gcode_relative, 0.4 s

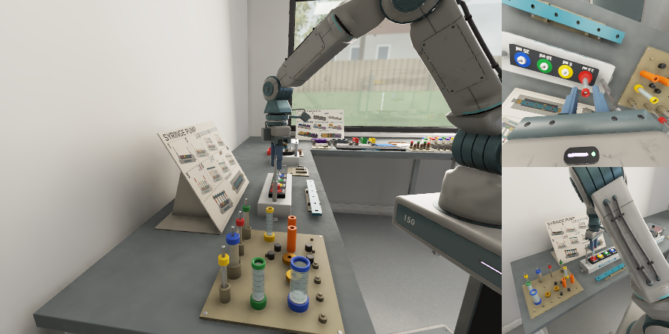R 474 -281 149, 0 1 -100, -3 100 1, 27. Camera 679 421 338, -17 -95 -26, -98 18 -1

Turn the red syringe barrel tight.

G91 G1 X0.5 Y0.1 Z-0.7 A0.2 B0.0 C46.4 S26.9
